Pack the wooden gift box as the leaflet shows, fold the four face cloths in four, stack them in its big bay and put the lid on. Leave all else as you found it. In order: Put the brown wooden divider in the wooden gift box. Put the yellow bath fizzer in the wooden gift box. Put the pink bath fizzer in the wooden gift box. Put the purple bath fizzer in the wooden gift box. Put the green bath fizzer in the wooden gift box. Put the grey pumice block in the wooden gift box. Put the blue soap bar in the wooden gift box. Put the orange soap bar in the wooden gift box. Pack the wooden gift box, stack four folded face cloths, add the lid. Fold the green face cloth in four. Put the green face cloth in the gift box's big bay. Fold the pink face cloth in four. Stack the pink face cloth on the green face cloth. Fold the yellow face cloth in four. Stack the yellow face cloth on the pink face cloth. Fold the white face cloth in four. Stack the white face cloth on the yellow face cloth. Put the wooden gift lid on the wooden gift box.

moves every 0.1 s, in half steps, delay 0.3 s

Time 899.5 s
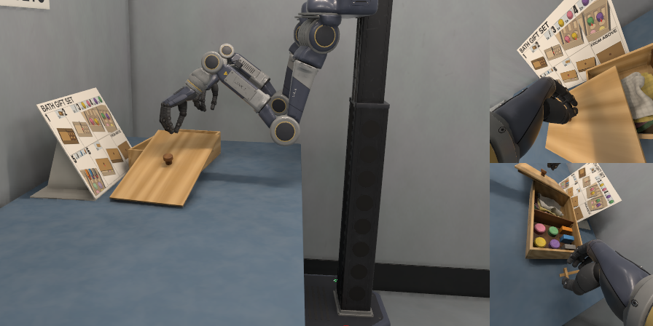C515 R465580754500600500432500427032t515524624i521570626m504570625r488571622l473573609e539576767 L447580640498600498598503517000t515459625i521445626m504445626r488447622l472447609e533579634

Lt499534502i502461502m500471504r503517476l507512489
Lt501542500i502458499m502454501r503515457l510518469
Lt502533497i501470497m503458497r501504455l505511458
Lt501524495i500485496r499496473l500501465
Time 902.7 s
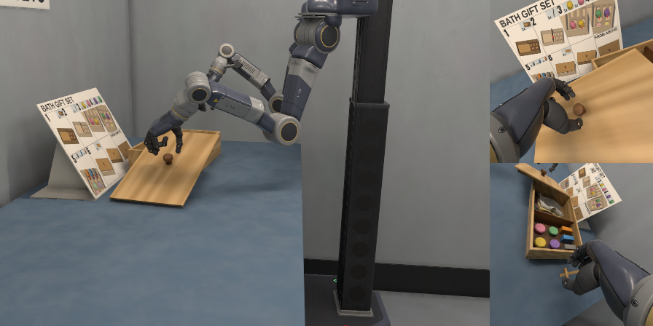C515 R465580754500600500432500427032t515524624i521570626m504570625r488571622l473573609e539576767 L445592618506594533600496494050t515485625i524421625m506420625r490460566l478461560e530577626

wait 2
L501504502t500499500m500501500
L501508502t500490499i500505500m500505499r500500499l500500499
L503512505t500496500i500503500m500504500r499500500l501500500
L503514505t500490499i500505500m500505499r500500499l501500499
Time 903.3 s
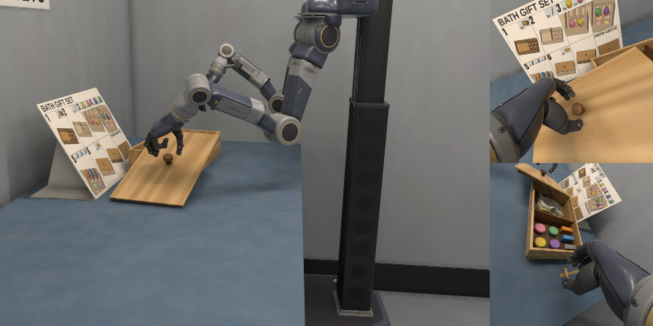C515 R465580754500600500432500427032t515524624i521570626m504570625r488571622l473573609e539576767 L445593618506594533600496494052t515487625i524420625m506419626r490460566l478461560e531577627

L503516505t500502500i500501500m500501500r500500501l501500500
L505516505t500501500
L505516505i500501500
L503514505i500501500
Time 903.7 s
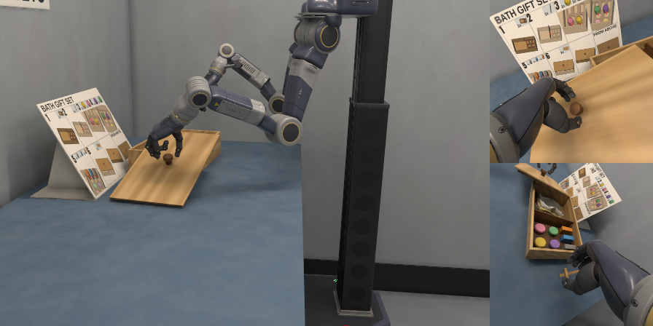C515 R465580754500600500432500427032t515524624i521570626m504570625r488571622l473573609e539576767 L445595619506594533600496494042t515480624i524423625m506424625r490460566l479461559e532577627

L501512504t500501500
L501510502
L503508503
hold
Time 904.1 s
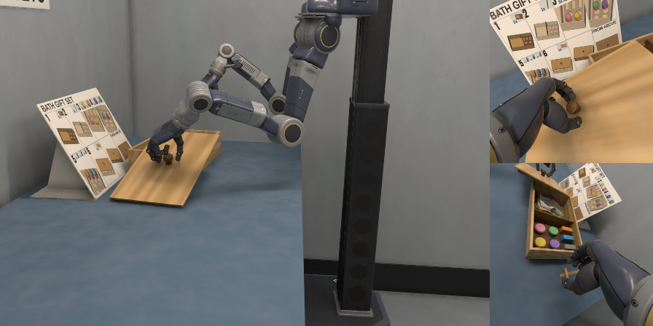C515 R465580754500600500432500427032t515524624i521570626m504570625r488571622l473573609e539576767 L445598620506594533600496494041t515481624i524425625m506424625r490460567l479461559e533578629

L502502500
hold
hold
hold
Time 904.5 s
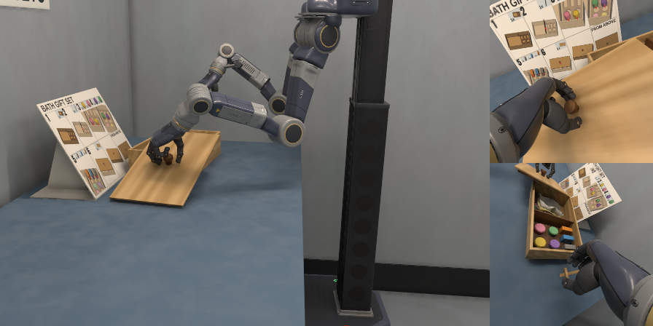C515 R465580754500600500432500427032t515524624i521570626m504570625r488571622l473573609e539576767 L445600621506594533600496494042t515482624i524425625m506424625r490460567l479461559e534578629

hold
L502502500500500500500t500495500i500505500m500504500
hold
Li500505500m500504500
Lt500496500i500505500m500504500
Lt500496500i500505500m500504500
Lt500496500i500506500m500504500
Lt500495500i500506500m500504500
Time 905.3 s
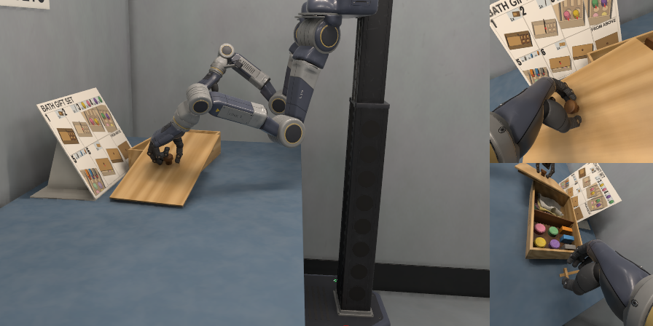C515 R465580754500600500432500427032t515524624i521570626m504570625r488571622l473573609e539576767 L445600621506594533600496494035t515479624i524429625m506428625r490460567l479461559e534578629

Lt500495500i500506500m500504500
Lt500494500i500506500m500504500
Lt500494500i500501500m500504501
Lt500494499m500504500
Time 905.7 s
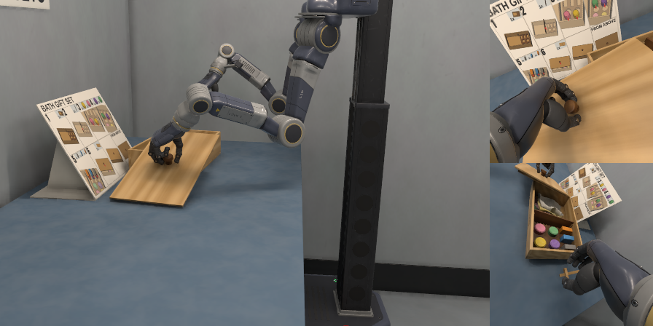C515 R465580754500600500432500427032t515524624i521570626m504570625r488571622l473573609e539576767 L445600621506594533600496494027t515476625i524436626m506433625r490460567l479461559e534578629

Lt500499499m500505500
Lm500506499
Lt501484496i499510497m500507497r500500498l500500499
Lt503468488i497516494m499513493r500500497l500500498
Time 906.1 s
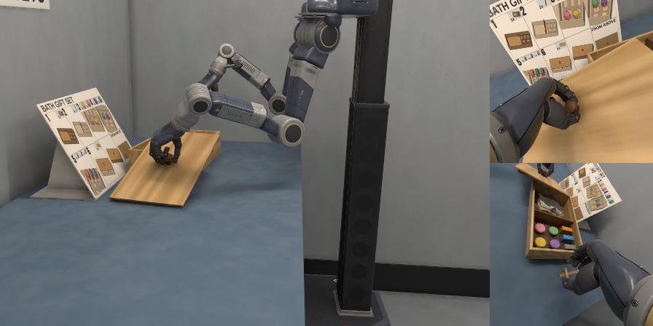C515 R465580754500600500432500427032t515524624i521570626m504570625r488571622l473573609e539576767 L445600621506594533600496494019t515472625i524438626m506438626r490460567l479461559e534578629

Lt505458480i496521491m499518490l500500497
Lm499518490r500500497
Lr500500497l501499497
Lm497519490r500500497
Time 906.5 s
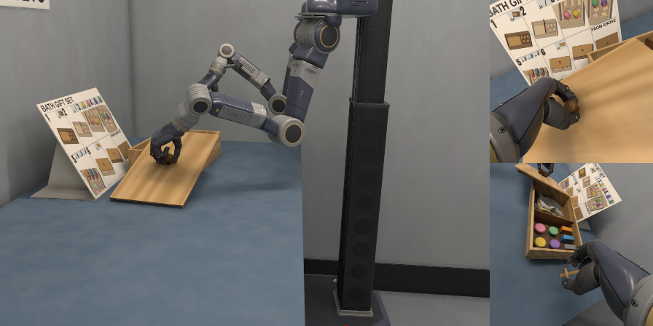C515 R465580754500600500432500427032t515524624i521570626m504570625r488571622l473573609e539576767 L445600621506594533600496494014t515470624i524440625m506440625r490460565l479461558e534578629

Lr500500497l501499498
L502502500r500500497l500500498
hold
Lm497520489r500499497l500500498
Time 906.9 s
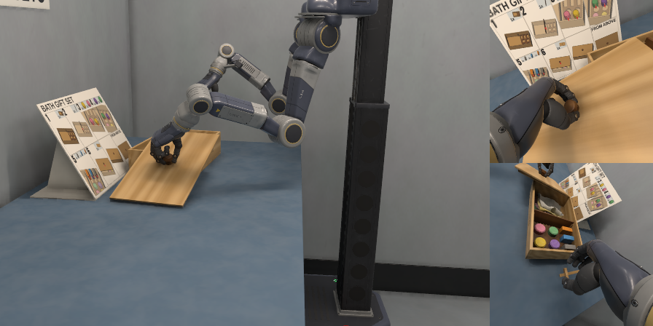C515 R465580754500600500432500427032t515524624i521570626m504570625r488571622l473573609e539576767 L445600621506594533600496494013t515468624i523440625m508439625r490460561l479460555e534579629

hold
hold
L502500500m504514492r499499499l500499499
L500498500498500500500
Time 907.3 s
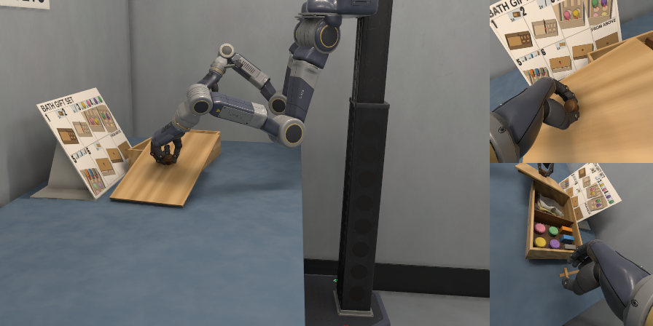C515 R465580754500600500432500427032t515524624i521570626m504570625r488571622l473573609e539576767 L445600621505594533600496494013t515468624i523440625m506440625r490460558l479460553e534579629

L500496502496500499500
L501492502496500501500t502464482r500498499l500499499
L503490503496500501500
L502490500
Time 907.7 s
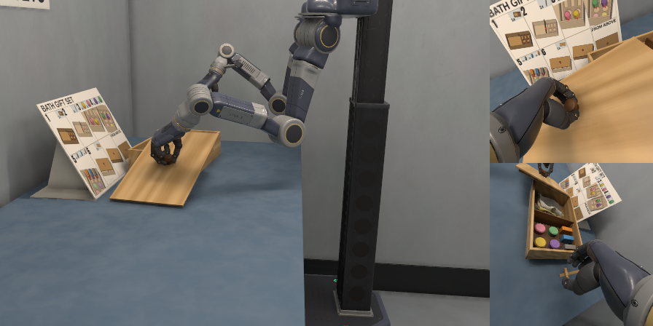C515 R465580754500600500432500427032t515524624i521570626m504570625r488571622l473573609e539576767 L445600621505594533600496494012t517467623i524438625m505442624r490459557l478459551e534579629

L500488500496500501500
L500486502493498502500t499464482m499516491
L501486504493498502500
L501484502493500502500
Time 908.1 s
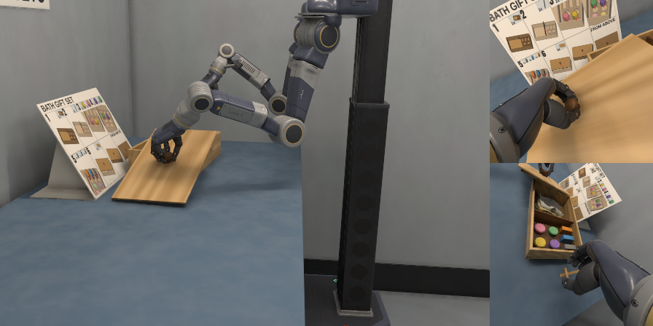C515 R465580754500600500432500427032t515524624i521570626m504570625r488571622l473573609e539576767 L445599621505595530600497494012t519466623i524438625m506442625r490457556l478458550e534579629

L500484502491500502500
L500486502491500502500
L501488502491498502500
L501486502491498502500t501465483m502517491
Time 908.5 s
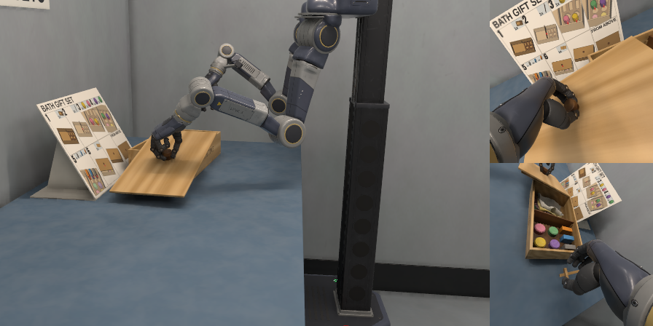C515 R465580754500600500432500427032t515524624i521570626m504570625r488571622l473573609e539576767 L445596621504597524600498495011t516466623i523438625m504442625r490457556l478458550e534579630

L501486504491500502500
L501488504491500502500
L501488504491498502500t497464482m497517490
L501488504491498502500
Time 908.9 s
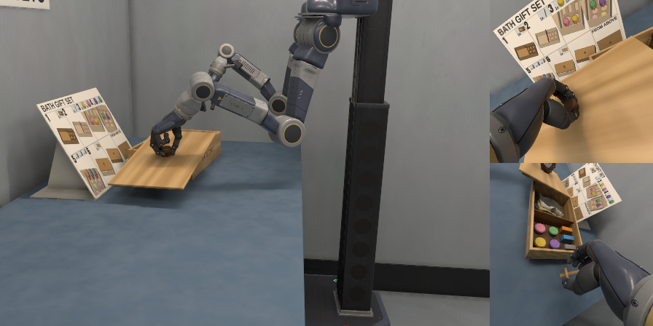C515 R465580754500600500432500427032t515524624i521570626m504570625r488571622l473573609e539576767 L445594622502598518600498496012t517466623i524438625m505441625r490457556l478458550e534579630

L500486506491500504500
L499486506489500503500
L499488504489498501500
L501488504491498502500t502464482m496520488
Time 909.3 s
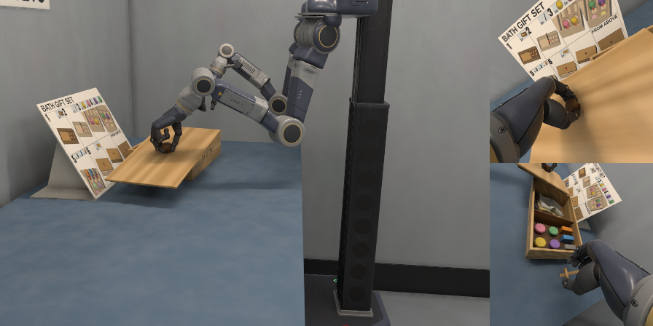C515 R465580754500600500432500427032t515524624i521570626m504570625r488571622l473573609e539576767 L444591622501600510600500497013t516467623i524438625m509440626r490457556l478458550e534579631

L503490505493500502500
L501492504494500500500
L501494504496500501500t506466483m505512493
L501496502
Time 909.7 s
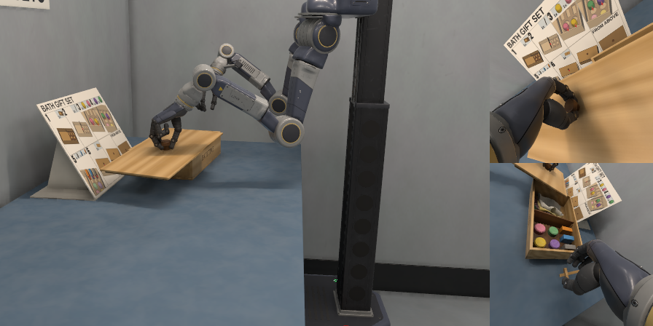C515 R465580754500600500432500427032t515524624i521570626m504570625r488571622l473573609e539576767 L444589623499600503600501498013t513467623i523438625m506440625r490457556l478458550e534579631

hold
hold
Lt499468484
hold
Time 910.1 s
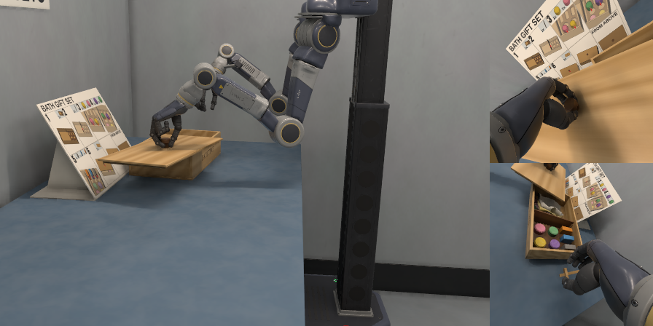C515 R465580754500600500432500427032t515524624i521570626m504570625r488571622l473573609e539576767 L443588624499600500600501498010t516465623i525436626m505444624r490457556l478458550e534579631

hold
L501498502
L502498507
L503498511
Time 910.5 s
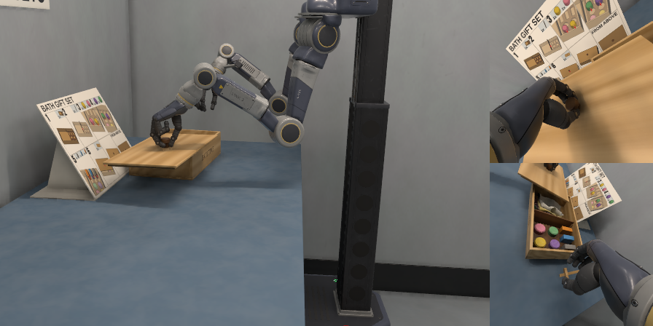C515 R465580754500600500432500427032t515524624i521570626m504570625r488571622l473573609e539576767 L443588624499600500600501498010t518465623i525436626m506444624r490457556l478458550e534579631

L503498513t496468484i495525490m499512493
L502498517500498502500
L503498521
L504498524
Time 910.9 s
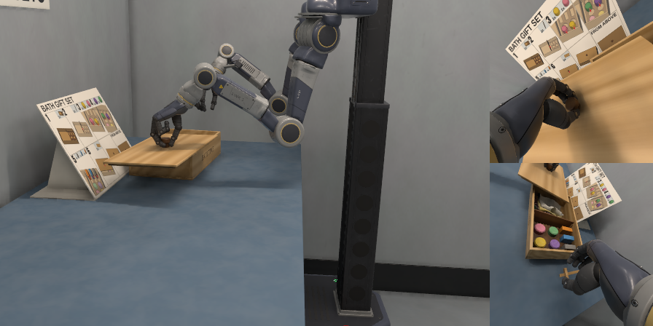C515 R465580754500600500432500427032t515524624i521570626m504570625r488571622l473573609e539576767 L444588625499600500600501498010t518465623i525436626m506444624r490457556l478458550e534579632

L504498526t500468485m501514492
L503498530500498502500
L502498533
L503498538
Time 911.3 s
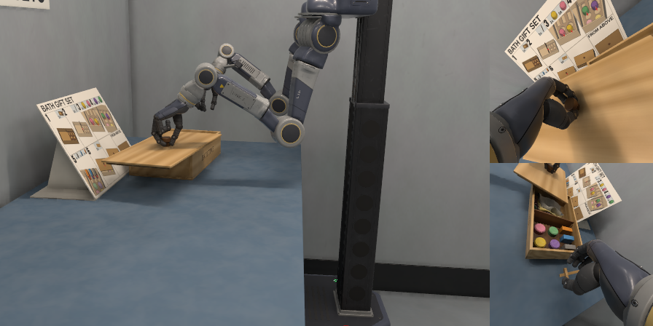C515 R465580754500600500432500427032t515524624i521570626m504570625r488571622l473573609e539576767 L444588629498600499600502499010t515465623i524436626m504444624r490457556l478458550e535579633

L504498540500498502500
L504498542
L504498540
L504498542500498500500
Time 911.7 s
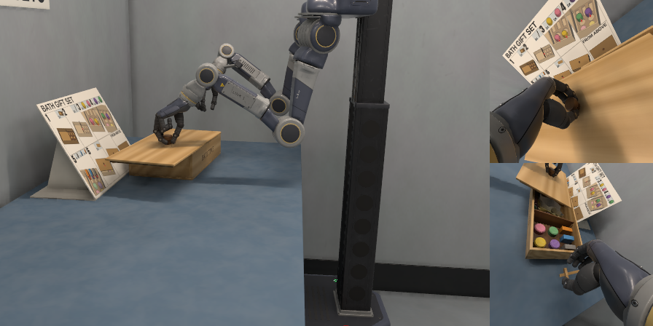C515 R465580754500600500432500427032t515524624i521570626m504570625r488571622l473573609e539576767 L444588637497600499600503500010t516465623i525436626m506444624r490457556l478458550e536580634

L504500542
L502498540500498502500
L504498540500498502500
L504498542500498502500
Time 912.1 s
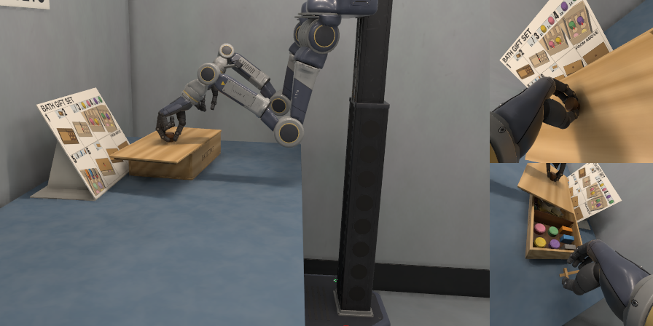C515 R465580754500600500432500427032t515524624i521570626m504570625r488571622l473573609e539576767 L444588646497600499600503502010t516465623i525436626m506444625r490457556l478458550e536580636

L502500540t498469485i494526490m500513492
L502500542500498500500
L504498542
L504498540500498500500t495468484i502528489m499510493
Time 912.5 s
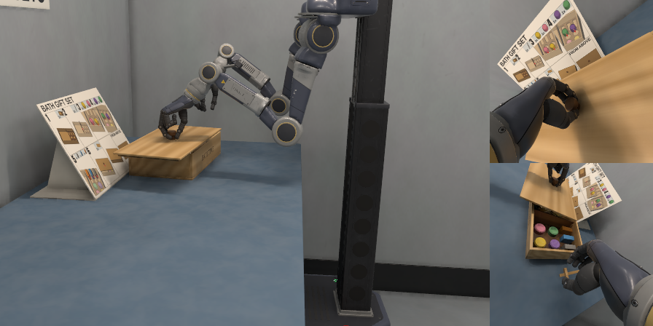C515 R465580754500600500432500427032t515524624i521570626m504570625r488571622l473573609e539576767 L444588655496600498600504503010t516465623i525436626m506444625r490457556l478458550e535580637

L502498540
L502498540500498502500
L502498540
L504500542500498500500
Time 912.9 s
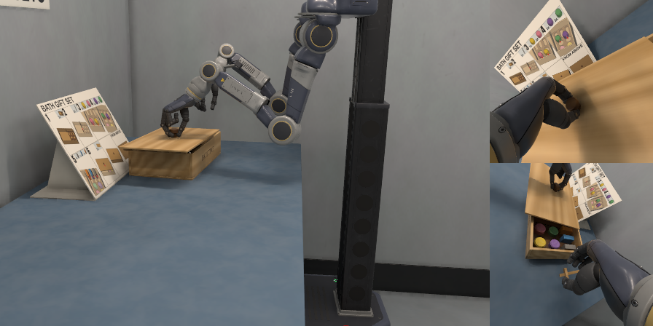C515 R465580754500600500432500427032t515524624i521570626m504570625r488571622l473573609e539576767 L444589664496600498600504505010t517466623i518435626m507445624r490457556l478458550e533579639

L504500542t497468484
L502498540502498500500
L503498536i500530486m500510495
L502498532500498500500i500528488
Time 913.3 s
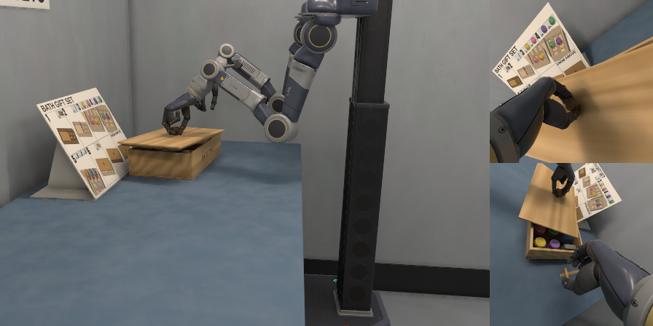C515 R465580754500600500432500427032t515524624i521570626m504570625r488571622l473573609e539576767 L444589673496600498600504506010t514466623i519435626m506445623r490457556l478458550e531579641

L503500528i499529487
L502500523t505469486i495525489e487494501
L502500523t518467484i494519492m498513493
L504500524t517478489i498507497m497514493
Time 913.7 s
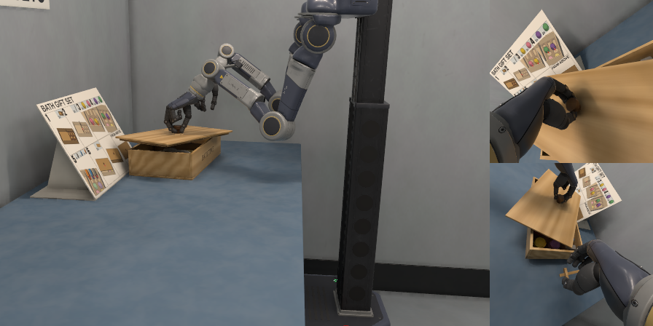C515 R465580754500600500432500427032t515524624i521570626m504570625r488571622l473573609e539576767 L444589682496600498600504508008t508465622i524439625m507445623r490457556l478458550e528577643

L508502527500500500500t516479490i499508497
L510504527i501511495m496517491
L506506518500498500500t514482491m495518491
L502506509t514482490i499503499m495519490
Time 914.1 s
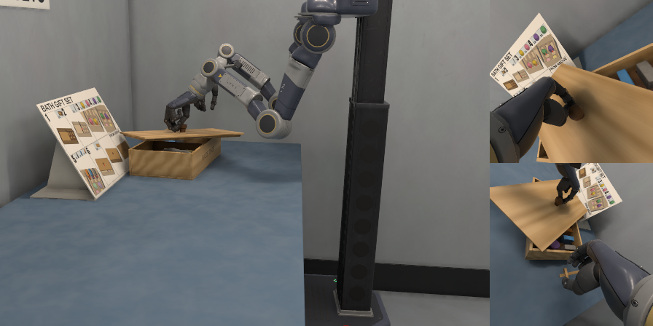C515 R465580754500600500432500427032t515524624i521570626m504570625r488571622l473573609e539576767 L444589685496600497600505509000t504446615i518453621m509444624r490457556l478458550e525576644

L501504504t511512508i504485509m499503500r500503510l501503509
Lt510511508i504486509m499506500
Lt510510507
Lt507493498i499503499m499510495r500500502l500500501
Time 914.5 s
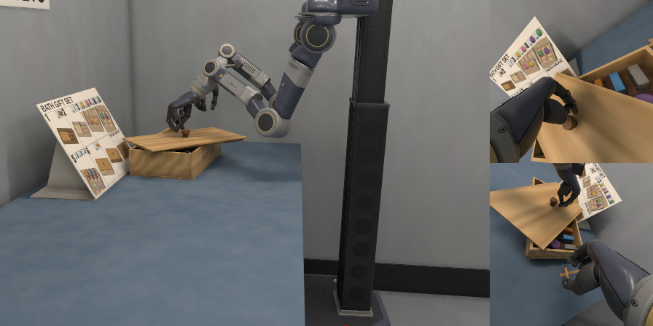C515 R465580755500600500432500427032t515524624i521570626m504570625r488571622l473573609e539576767 L445590690496600498599504509000t505446616i519464616m507443625r490457556l478458550e524576646

L502498499
L500492500t503496498i499500499m499502497
L500486500t502506500i501493500m500497499l500500501
L502480500t502509501i502490501m500496500r500500501
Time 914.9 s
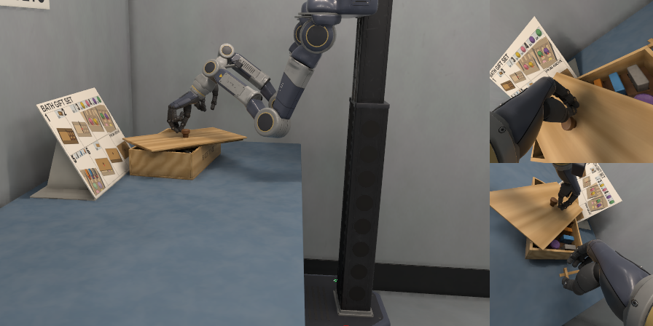C515 R465580754500600500432500427032t515524624i521570626m504570625r488571622l473573609e539576767 L445590690496600498599504509000t513456623i523451625m507447626r490460565l479461559e524576646

L504478499500504500500t502511502i501491501m500494501
L505480497500512498500t500516502i500486501m500487501
L506486493500522498500i499489500
L508490492501530496500t500509500
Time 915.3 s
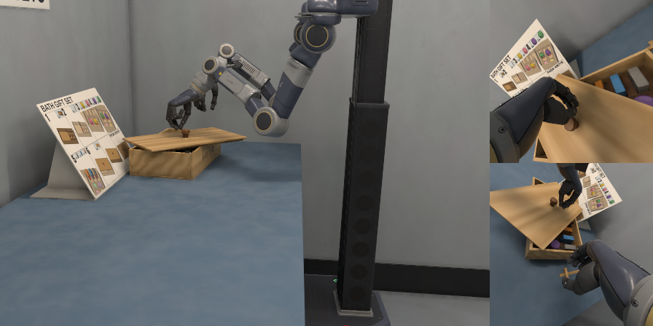C515 R465580754500600500432500427032t515524624i521570626m504570625r488571622l473573609e539576767 L444587690496600498599504509000t515459623i524445625m506444625r490460565l478461559e523575646

L511494490501532496500
L511494490503534497500
L511496490503532497500t500505500i500495500m500495500
L511500490500526498500t500507500i500493500m500493500
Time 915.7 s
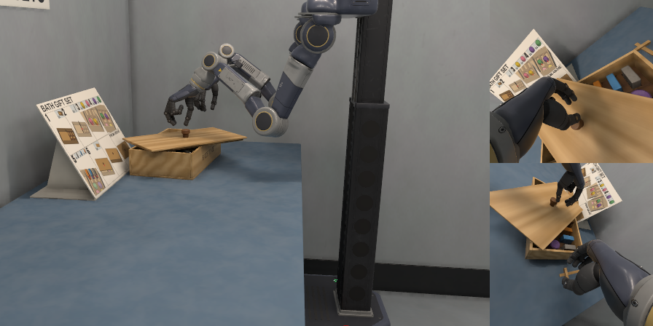C515 R465580754500600500432500427032t515524624i521570626m504570625r488571622l473573609e539576767 L446583690498600498600502494028t515474625i524432625m506432626r490460566l478461559e523575645

L511502490500522498500
L510502492500520500500
L510504492500518500500
L510504492500518500500
